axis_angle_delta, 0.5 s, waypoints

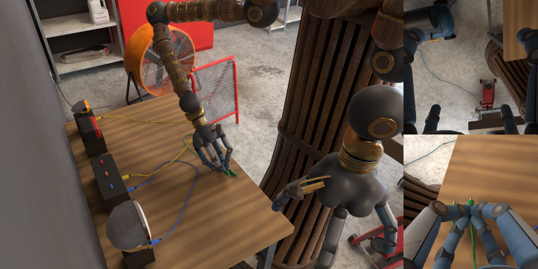R 347 -102 52, -4 72 -69, 73 -46 -51, 6, tips 0 -13 177, 12 -1 177, 2 12 178, -13 -2 177. L 468 384 355, -1 0 -100, 46 -89 0, 195, tips 0 110 179, 110 0 179, 0 -110 179, -110 0 179. Camera 890 531 898, -44 -63 -63, -81 58 -1

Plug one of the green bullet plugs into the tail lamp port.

right position: 0.3 0.3 0.2; rotation: -0.01 0.03 -1.00 2.5; gripper: 0.0; thumb: 0.0 0.2 -0.1; index: -0.4 0.1 -0.2; middle: -0.1 -0.7 -0.4; ring: 0.5 0.2 -0.3
left position: 0.0 0.0 0.0; rotation: -0.88 0.39 -0.27 0.1
